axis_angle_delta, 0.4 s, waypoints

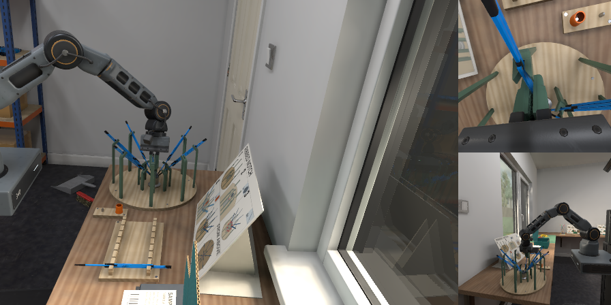R 561 87 134, -4 -33 -94, -100 9 1, 2. Base. Camera 527 -1009 664, 24 89 -38, 97 -21 13

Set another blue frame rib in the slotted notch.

position: 0.0 0.1 -0.1; rotation: 0.86 0.49 0.12 0.1; gripper: 2.0
base: 0.0 0.0 0.0
